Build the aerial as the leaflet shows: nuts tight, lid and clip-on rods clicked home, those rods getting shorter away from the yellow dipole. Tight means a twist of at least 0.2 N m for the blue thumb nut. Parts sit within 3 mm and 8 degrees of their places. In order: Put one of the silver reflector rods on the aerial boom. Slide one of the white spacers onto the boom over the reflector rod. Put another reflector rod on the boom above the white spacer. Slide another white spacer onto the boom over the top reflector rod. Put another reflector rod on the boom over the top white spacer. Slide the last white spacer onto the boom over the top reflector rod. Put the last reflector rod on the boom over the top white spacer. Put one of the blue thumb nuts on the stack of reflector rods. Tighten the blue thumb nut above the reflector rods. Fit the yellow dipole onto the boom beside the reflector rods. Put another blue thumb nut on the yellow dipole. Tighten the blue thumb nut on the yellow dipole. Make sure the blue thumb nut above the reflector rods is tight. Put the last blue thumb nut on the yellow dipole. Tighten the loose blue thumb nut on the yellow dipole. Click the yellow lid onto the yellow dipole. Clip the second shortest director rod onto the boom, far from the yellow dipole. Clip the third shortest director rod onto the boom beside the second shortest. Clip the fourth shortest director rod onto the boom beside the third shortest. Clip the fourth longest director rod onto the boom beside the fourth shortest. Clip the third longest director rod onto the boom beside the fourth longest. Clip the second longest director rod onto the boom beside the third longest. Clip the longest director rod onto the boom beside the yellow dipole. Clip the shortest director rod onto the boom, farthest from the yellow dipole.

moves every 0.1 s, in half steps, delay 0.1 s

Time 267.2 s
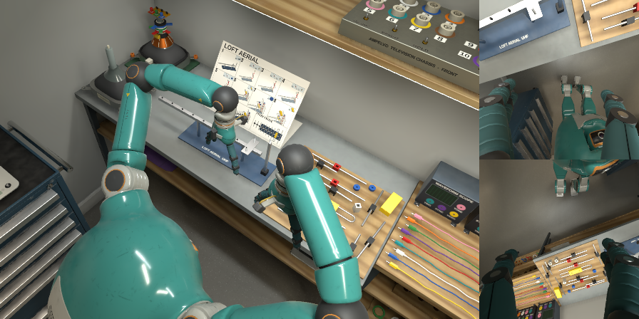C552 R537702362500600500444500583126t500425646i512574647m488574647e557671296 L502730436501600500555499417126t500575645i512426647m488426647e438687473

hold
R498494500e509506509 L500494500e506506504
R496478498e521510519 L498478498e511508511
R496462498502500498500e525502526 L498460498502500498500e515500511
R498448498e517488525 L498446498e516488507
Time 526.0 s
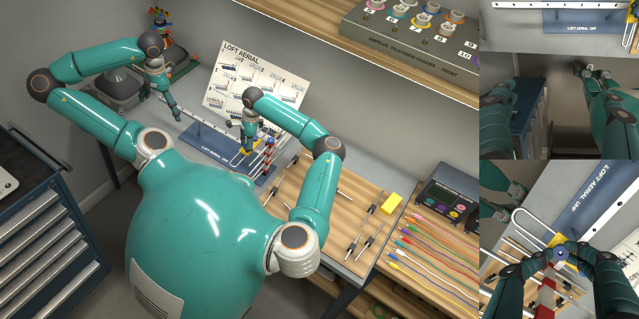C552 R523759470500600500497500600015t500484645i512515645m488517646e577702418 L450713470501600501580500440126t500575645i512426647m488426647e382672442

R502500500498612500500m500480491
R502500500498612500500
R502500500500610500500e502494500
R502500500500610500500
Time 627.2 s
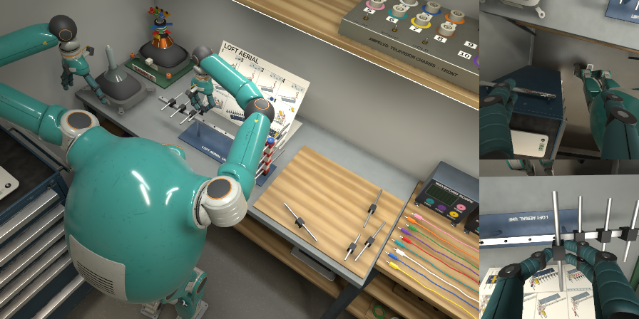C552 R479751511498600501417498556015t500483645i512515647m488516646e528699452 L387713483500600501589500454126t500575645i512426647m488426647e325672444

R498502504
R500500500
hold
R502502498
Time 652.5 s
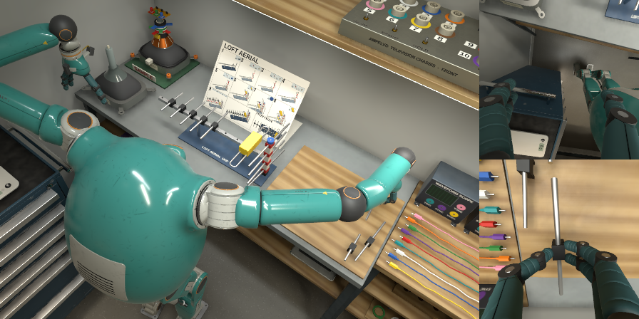C552 R638774429500600500415500553015t500483645i512515646m488515647e584706379 L387713483500600501589500454126t500575645i512426647m488426647e325672444

R421460539
R413456543
R413456543
R413456545
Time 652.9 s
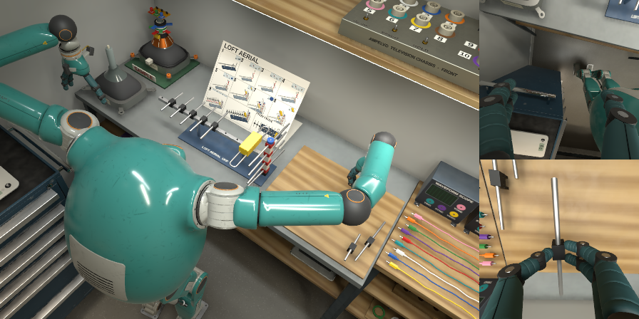C552 R621766437501600500415501553015t500483645i512515646m488515647e584700373 L387713483500600501589500454126t500575645i512426647m488426647e325672444

R413456545
R413456545e499480516
R411456545500502502500
R411456545
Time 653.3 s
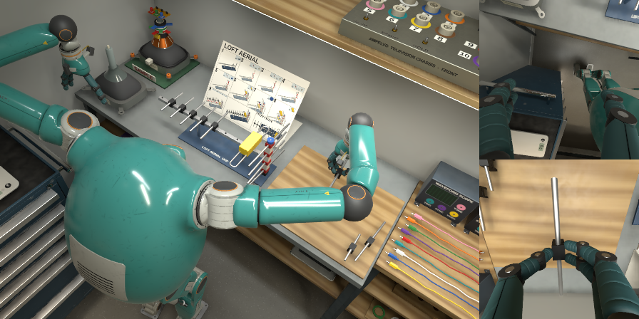C552 R602756446501600500415501553015t500483645i512515646m488515647e584696374 L387713483500600501589500454126t500575645i512426647m488426647e325672444

R413454545502500502500
R413456543
R411456543500500502500
R413456543
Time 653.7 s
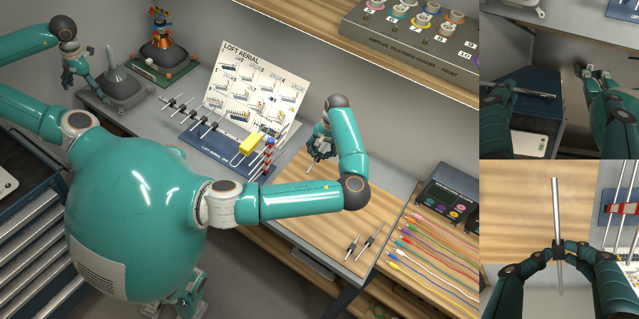C552 R583746456500600501416500554015t500483645i512515646m488515647e584694380 L387713483500600501589500454126t500575645i512426647m488426647e325672444

R413456545
R413456545e486486559
R411458545500502502500
R411464545
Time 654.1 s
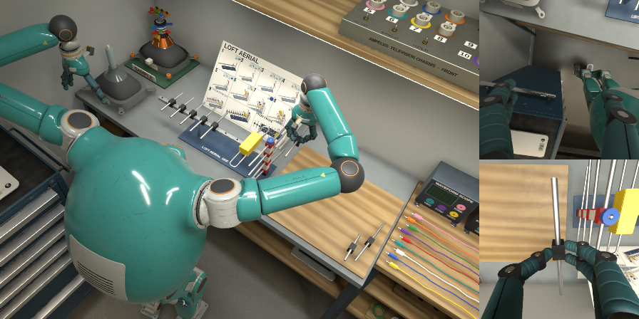C552 R564737466500600501416500554015t500483645i512515646m488515647e582693392 L387713483500600501589500454126t500575645i512426647m488426647e325672444

R409474545
R409486547
R407502546
R409520545e466506568
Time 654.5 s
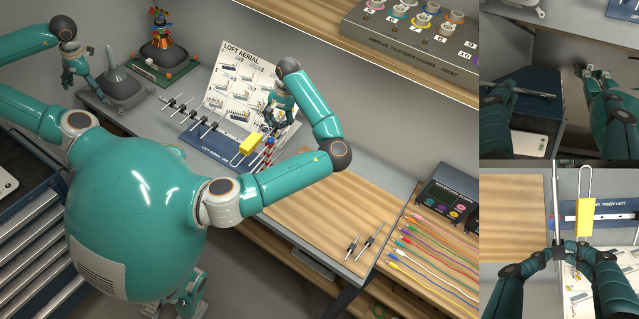C552 R544732476500600500416500555015t500483645i512515646m488515647e576691408 L387713483500600501589500454126t500575645i512426647m488426647e325672444

R411532545502500502500e464510564
R411540545
R411542543502502500500
R411544543
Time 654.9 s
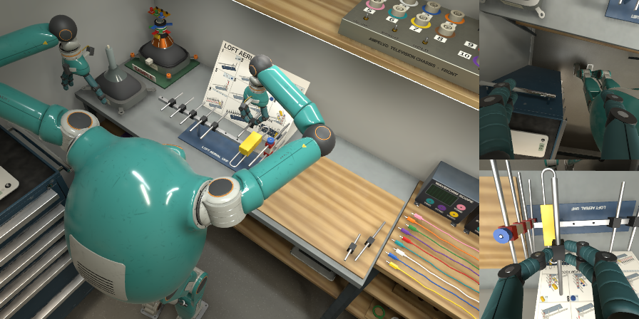C552 R525739485499600501416499555015t500483645i512515646m488515647e568694423 L387713483500600501589500454126t500575645i512426647m488426647e325672444

R415542543
R421540539
R430534534
R450526525
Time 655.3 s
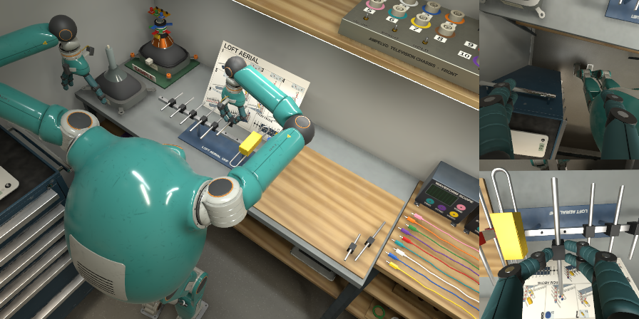C552 R507748494500600501417499555015t500483645i512515646m488515647e556699436 L387713483500600501589500454126t500575645i512426647m488426647e325672444

R469520516
R486512507
hold
R500500500
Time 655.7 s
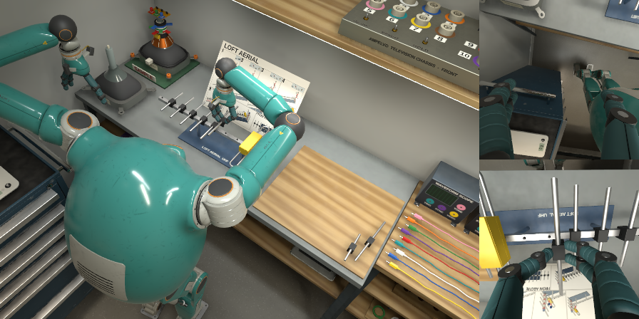C552 R501752497499600501417499555015t500483645i512515646m488515647e550702441 L387713483500600501589500454126t500575645i512426647m488426647e325672444

hold
R502502498
R507512488502500500500
R511526481e521508485
R513532479
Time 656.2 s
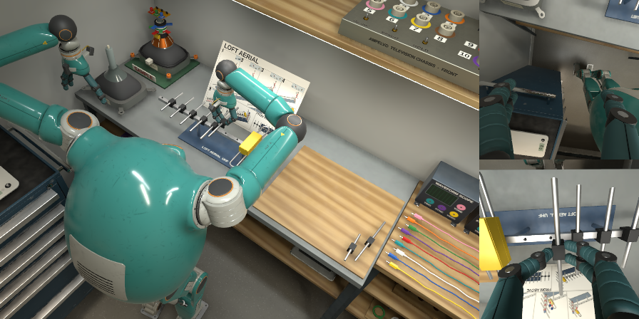C552 R501754496499600502417498555015t500483645i512515646m488515647e551702440 L387713483500600501589500454126t500575645i512426647m488426647e325672444

R511530483
R505526490502500500500
R502522496
R500520498
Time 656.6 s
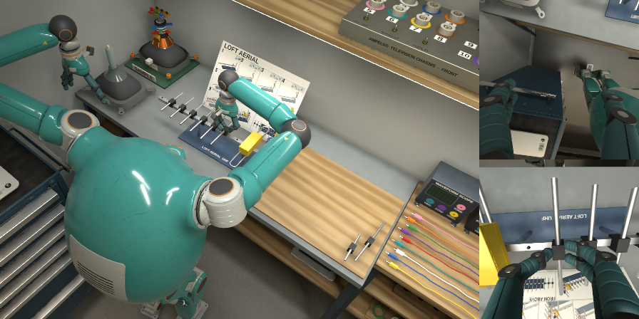C552 R503760493499600503417498555015t500483645i512515646m488515647e555705437 L387713483500600501589500454126t500575645i512426647m488426647e325672444

R500518500
hold
R500506500
hold
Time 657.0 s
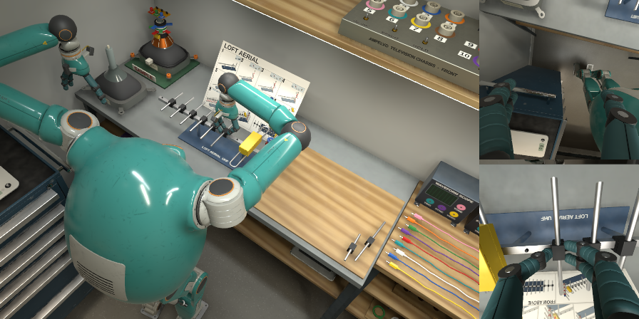C552 R503762493499600503417498555015t500483645i512515646m488515646e555707437 L387713483500600501589500454126t500575645i512426647m488426647e325672444

hold
Rt500520491i500484494m500483493
R500508500t500530483i500475488m500475487
R500514500t500532481i500474487m500473486
R500520500t500532481i500474487
R500526500
R500530500m500474487
